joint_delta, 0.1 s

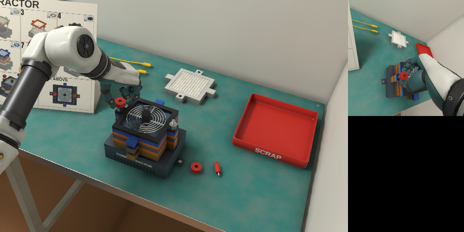R joints 4 22 108 2 -80 34, 452 -384 147, 0 -1 -100, 87 -49 0, 21, tips 16 27 124, 24 64 125, 6 63 125, -10 41 66, -22 39 59. Torso joints 451. Base. Camera -125 -735 733, 68 25 -69, 39 -92 6

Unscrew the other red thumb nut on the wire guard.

R462631516769603282483t501521494i498489497m499491496r500500497l501500497 B500500500
